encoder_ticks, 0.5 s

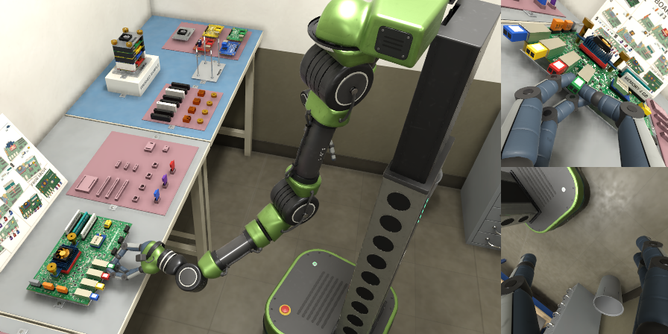R joints 35 19 32 -4 -109 -6, 292 -378 680, -26 18 -95, 83 -46 -31, 126, tips 0 -75 146, 12 74 147, -12 74 147. L joints 59 4 63 110 -66 3, 490 603 896, 81 53 -25, 58 -66 48, 0, tips 0 1 139, 12 -20 148, -12 6 140. Torso joints 715. Base. Camera -213 1034 2000, 37 -61 -70, -84 -54 2
2447,2265,2410,2006,807,1984,126,0,-75,146,12,74,147,-12,74,147,2717,2094,2762,3294,1301,2081,0,0,1,139,12,-20,148,-12,6,140,715,0,0,2048

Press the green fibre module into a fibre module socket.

2448,2262,2416,2005,805,1983,126,0,-75,146,12,74,147,-12,74,147,2742,2073,2792,3278,1279,2098,15,0,16,142,12,-29,147,-12,-15,144,715,0,0,2048
